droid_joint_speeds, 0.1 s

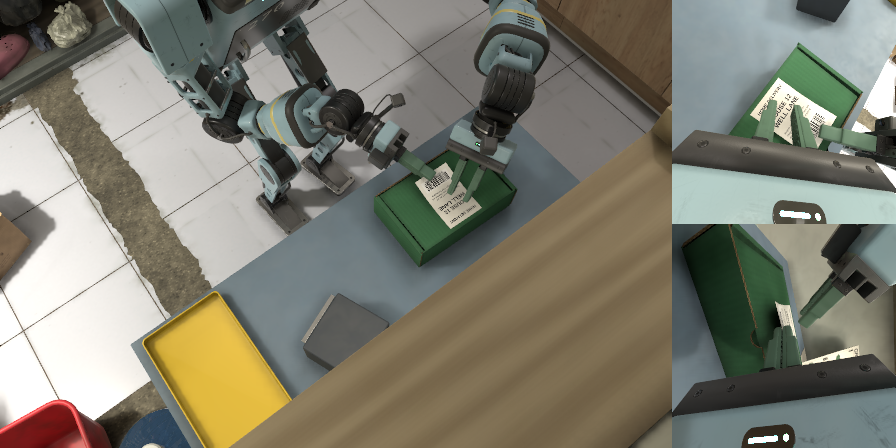R joints 31 -7 -31 117 -26 -48 -67, 542 -16 867, 95 22 -24, 25 -3 97, 0. L joints 100 20 -68 79 82 -65 -21, 617 -8 890, 18 -58 -79, -95 -30 1, 21. Torso joints 378. Base. Camera 891 -486 1914, -34 23 -91, 66 75 -6

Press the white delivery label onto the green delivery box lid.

[0.01, 0.00, 0.00, 0.01, 0.00, -0.02, -0.01, 1.00, -0.05, -0.06, -0.07, -0.07, -0.05, 0.11, -0.02, 0.81, -0.006, 0.000, 0.000, 0.00]
